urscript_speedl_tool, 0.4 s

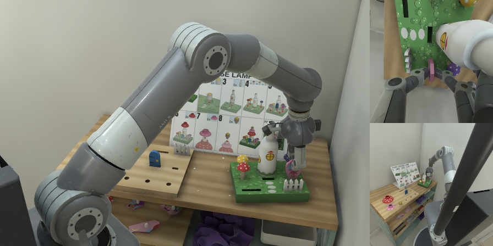R 335 730 1015, 9 99 11, -3 -10 99, 4, tips 0 -15 175, 30 95 177, 0 12 178, -30 99 175. Camera 828, 0 50 86, 100 0 0

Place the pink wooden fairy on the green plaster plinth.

speedl(in_tool([-0.002, 0.002, -0.019, 0.00, 0.00, 0.00]), a=5)
rq_move(211)
set_thumb([0.000, -0.036, 0.001])
set_index([0.000, 0.036, -0.018])
set_middle([0.000, 0.037, 0.001])
set_ring([0.000, 0.030, -0.020])
